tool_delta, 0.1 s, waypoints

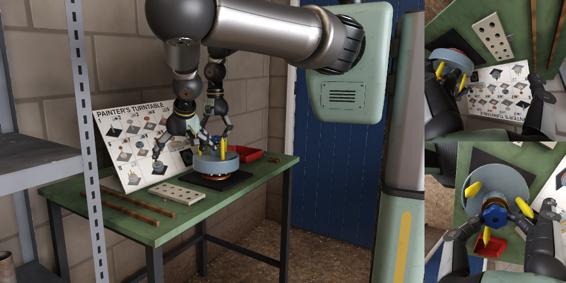R 9 271 1166, 0 100 1, -98 0 22, 33, tips 0 -26 144, 23 87 141, 0 25 146, -23 81 144. L -100 257 944, -16 85 50, -92 5 -38, 124, tips 0 72 145, 23 -102 129, 0 -70 146, -23 -102 129. Base. Camera 425, 0 24 97, 100 1 0

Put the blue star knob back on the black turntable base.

R500500498500500500486t500507498i500501500m500489497r500500500 L499500500500500501500t500499499i500500500m500500500r500500500 B500500500
